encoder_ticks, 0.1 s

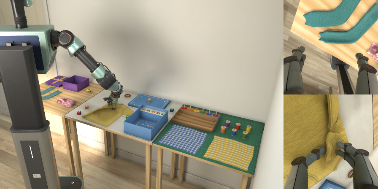R joints -26 43 84 72 -37 -51, 363 -445 830, 44 24 -86, 76 41 50, 30, tips 0 -24 145, 12 23 146, -12 23 147. L joints 24 0 77 0 -101 90, 544 237 946, 0 0 -100, 0 -100 0, 126, tips 0 75 145, 12 -74 147, -12 -74 147. Torso joints 881. Base. Camera -1449 -622 1819, 90 -3 -44, -3 -100 0
1758,2541,3006,2871,1622,1465,30,0,-24,145,12,23,146,-12,23,147,2320,2048,2926,2047,898,3072,126,0,75,145,12,-74,147,-12,-74,147,881,0,0,2048

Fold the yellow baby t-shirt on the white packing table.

1743,2551,3009,2888,1633,1458,31,0,-24,146,12,23,146,-12,23,146,2320,2048,2926,2047,898,3072,126,0,75,145,12,-74,147,-12,-74,147,881,0,0,2048
